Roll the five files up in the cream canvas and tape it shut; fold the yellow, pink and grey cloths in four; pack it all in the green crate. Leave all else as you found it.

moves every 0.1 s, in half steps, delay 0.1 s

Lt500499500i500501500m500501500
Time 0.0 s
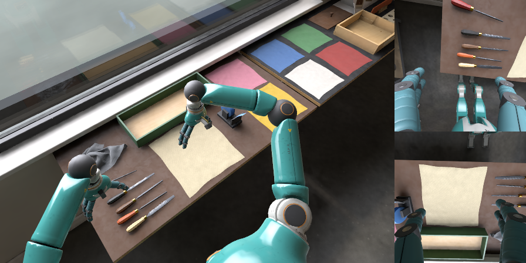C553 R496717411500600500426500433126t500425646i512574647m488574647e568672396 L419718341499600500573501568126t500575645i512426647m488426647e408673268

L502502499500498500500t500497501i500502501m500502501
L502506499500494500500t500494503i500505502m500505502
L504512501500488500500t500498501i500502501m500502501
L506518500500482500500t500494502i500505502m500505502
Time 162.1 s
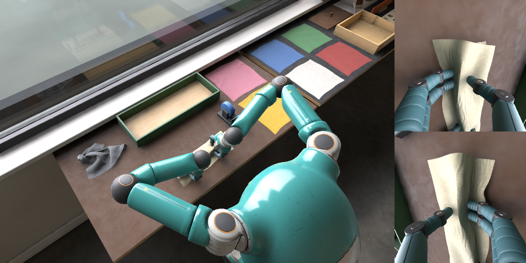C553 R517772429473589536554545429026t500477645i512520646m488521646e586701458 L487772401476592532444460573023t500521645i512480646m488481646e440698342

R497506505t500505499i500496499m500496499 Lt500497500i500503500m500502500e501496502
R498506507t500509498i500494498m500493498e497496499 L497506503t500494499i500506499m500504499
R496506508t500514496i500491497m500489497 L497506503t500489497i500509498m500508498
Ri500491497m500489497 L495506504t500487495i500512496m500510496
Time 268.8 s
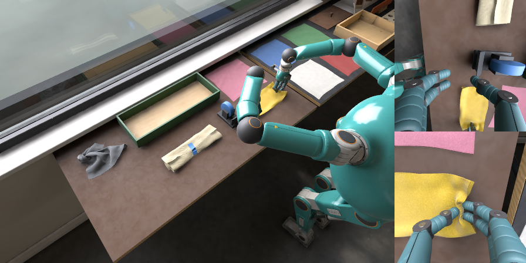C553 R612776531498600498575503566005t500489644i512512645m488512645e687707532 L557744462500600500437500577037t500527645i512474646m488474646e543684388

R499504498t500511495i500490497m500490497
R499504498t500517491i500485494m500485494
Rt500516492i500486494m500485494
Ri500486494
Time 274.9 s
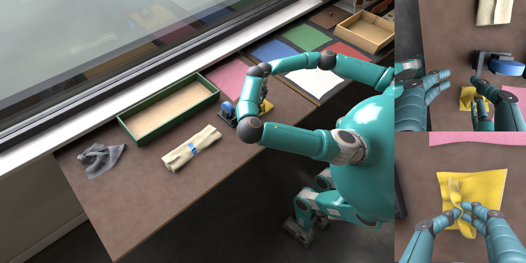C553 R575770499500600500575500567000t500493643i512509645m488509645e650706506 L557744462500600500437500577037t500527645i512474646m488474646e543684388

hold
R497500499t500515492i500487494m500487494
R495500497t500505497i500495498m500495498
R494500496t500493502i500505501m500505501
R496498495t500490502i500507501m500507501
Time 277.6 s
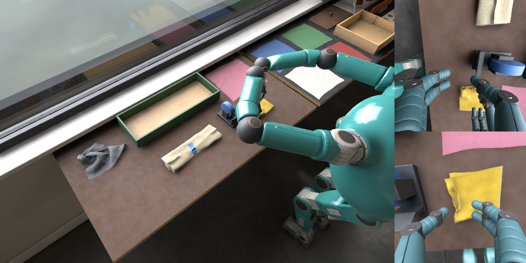C553 R571759495499600500582500558042t500470646i512529647m488529647e646700501 L557744462500600500437500577037t500527645i512474646m488474646e543684388

hold
hold
R504508505t500503499i500498499m500498499
R509514510t500507499i500494499m500495499
R511518513500498500500t500505500i500495500m500495500
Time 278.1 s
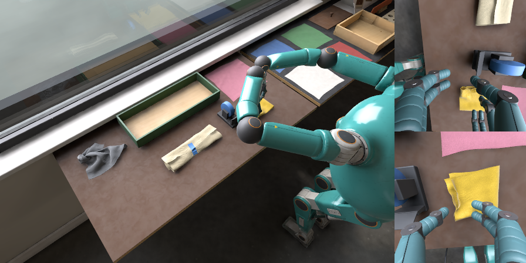C553 R572758495500600500582500557041t500470645i512529647m488529647e646699502 L557744462500600500437500577037t500527645i512474646m488474646e543684388

R507520510t500504500i500496500
R507520508500498500500t500504500i500496500m500496500
R504520507500496500500t500504500i500495500m500495500
R504520505t500504500m500495500
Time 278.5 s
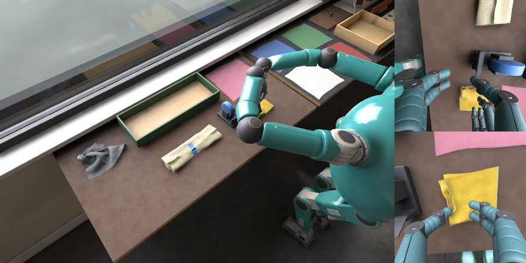C553 R574762498500600500581500558029t500477645i512523646m488524646e648702505 L557744462500600500437500577037t500527645i512474646m488474646e543684388

R501522504t500504500i500496500m500496500
R499524503t500504500i500495500m500495500
R498528501t500504500m500495500
R498524501t500504500i500495500m500495500
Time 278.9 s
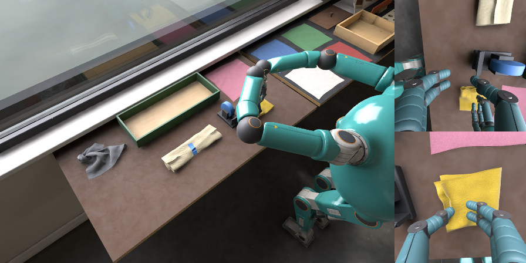C553 R574767499500600500580500559019t500482645i512518646m488518646e648704505 L557744462500600500437500577037t500527645i512474646m488474646e543684388

R497518499t500504500i500496500m500496500
R494512496t500505499i500496499m500496499
R489508491t500502500i500498500m500498500
R485504486t500503499i500497499m500497499
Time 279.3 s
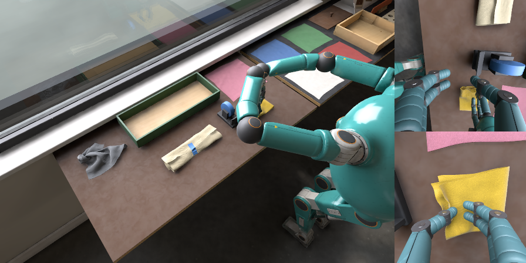C553 R573771498500600500580500559009t500487645i512513646m488513646e648707503 L557744462500600500437500577037t500527645i512474646m488474646e543684388

R484500484t500498501i500501501m500501501
R484500484t500499501i500500501m500500501
R482500485
R482500485
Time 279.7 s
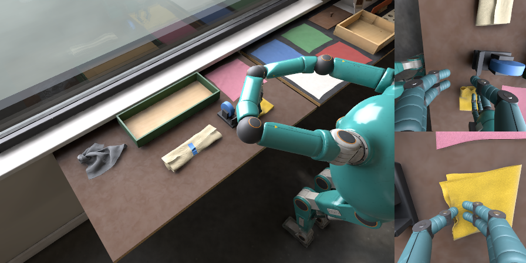C553 R570772495500600500580500559008t500487645i512512647m488512647e644707499 L557744462500600500437500577037t500527645i512474646m488474646e543684388

R485498486t500499500i500501500m500501500
R491494490
R494488496t500498500i500502500m500502500
R497480499
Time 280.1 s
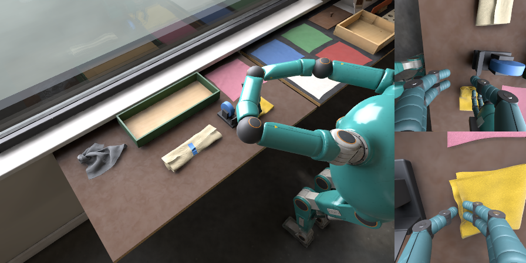C553 R567771492500600500580500559009t500486646i512512647m488512647e641707494 L557744462500600500437500577037t500527645i512474646m488474646e543684388

R500474500t500498500i500502500m500502500
R503470503500504500500
R509466508500510500500t500497500i500503500m500503500
R517464513500514500500
